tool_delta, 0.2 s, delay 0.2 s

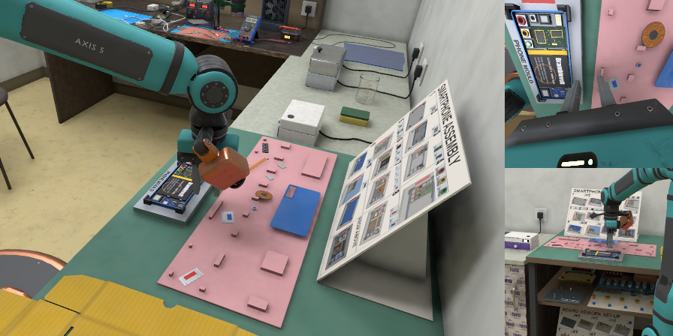R -51 475 629, 0 100 0, 100 0 -5, 30. Camera 523, 5 55 83, 100 -9 0

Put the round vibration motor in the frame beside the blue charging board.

R505595500499500474500
